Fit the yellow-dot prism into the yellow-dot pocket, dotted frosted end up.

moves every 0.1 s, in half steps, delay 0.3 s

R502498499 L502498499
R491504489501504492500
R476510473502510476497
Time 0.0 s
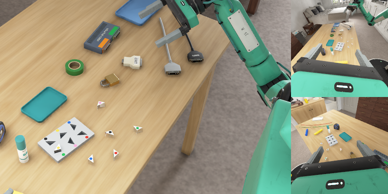C546 R517686488416545468460491591110e621730481 L439679362534529589586528458110e473715257

R461516459500518464500
R452522451498526458500
R450524448495532458487e474392561
R453524453493534465500e453414547
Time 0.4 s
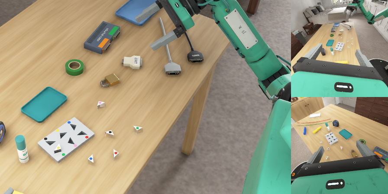C546 R512689483423558474466496594107e621721487 L439679362534529589586528458110e473715257

R460522458492536471500e424464526
R458522456489538473482e392504508
R450526448485546471500e368522496
R442528441484556472482e358518486
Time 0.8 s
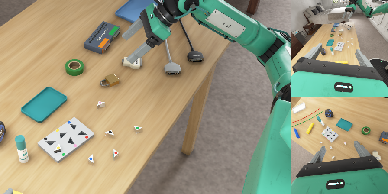C546 R502694474436576487488506599094e616705496 L439679362534529589586528458110e473715257

R441528440483562478500e378496486
R445530442482564481484e399476490
R450532445482564486500e414470491
R450534448481566489493e423470489
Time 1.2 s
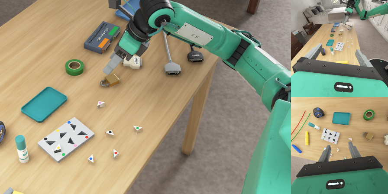C546 R490701463451587499528516594058e589707496 L439679362534529589586528458110e473715257

R451538450479566493500e428476482
R451538450480566498500e433484479
R452540451478566502500e442502474
R454542454476564506500e447524465
